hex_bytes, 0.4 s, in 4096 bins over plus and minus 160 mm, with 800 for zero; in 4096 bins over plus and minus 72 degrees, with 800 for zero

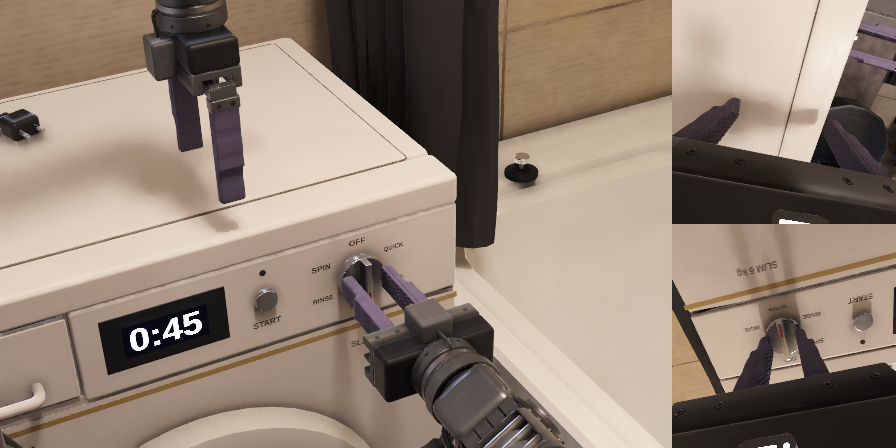R 6 637 926, -41 0 91, -91 0 -41, 31. L -148 508 963, 0 100 0, 42 0 -91, 110. Camera 1406, -2 52 85, 100 5 0

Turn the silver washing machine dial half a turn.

7FE7FD55680080080091A800800800800800800000
